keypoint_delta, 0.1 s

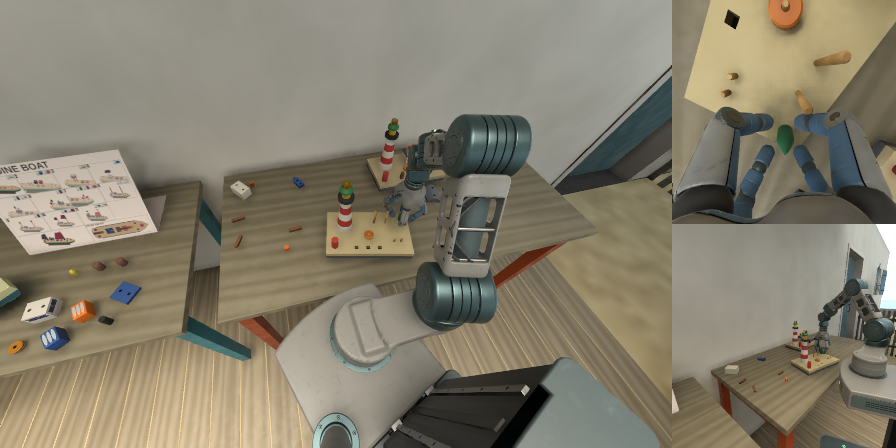R 241 689 532, 0 100 0, 26 0 97, 46, tips 0 -32 157, 32 0 157, 0 32 157, -32 0 157. Base. Head -35 54. Camera 753, 0 81 58, 100 0 0

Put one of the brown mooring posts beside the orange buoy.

R496472507504500503501501494t500500500i501500500m500500500r500500500 B500500500
